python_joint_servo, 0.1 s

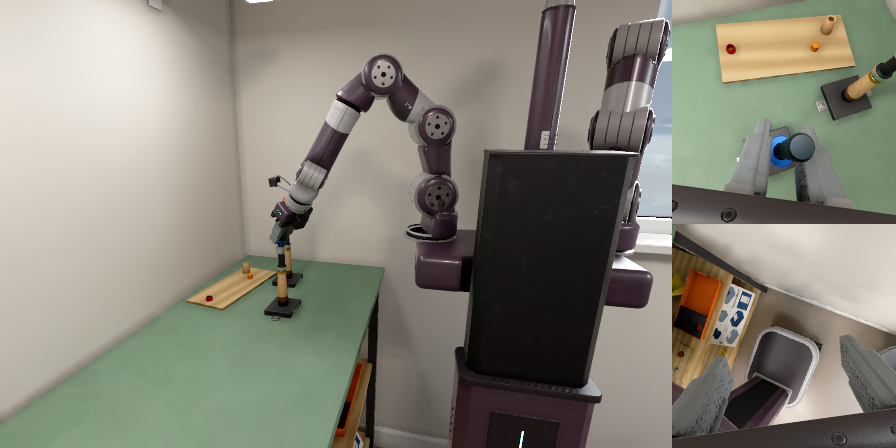R joints 27 -17 17 139 38 45 96, 285 -194 288, 24 36 -90, 51 -84 -20, 94. L joints 103 4 32 115 91 23 53, 56 591 222, 29 52 -81, 88 -48 0, 24. Torso joints 796. Base. Camera -832 231 504, 94 21 -25, 22 -98 0
right.servo_j([0.465, -0.303, 0.301, 2.422, 0.664, 0.777, 1.675])
right.gripper.move(0.094)
left.servo_j([1.801, 0.077, 0.562, 2.007, 1.581, 0.407, 0.933])
left.gripper.move(0.024)
torso.move(0.796)
base.move(0.000, 0.000, 0.000)

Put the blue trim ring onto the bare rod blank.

right.servo_j([0.466, -0.303, 0.300, 2.422, 0.662, 0.779, 1.676])
left.servo_j([1.799, 0.081, 0.550, 2.015, 1.565, 0.400, 0.949])
left.gripper.move(0.044)
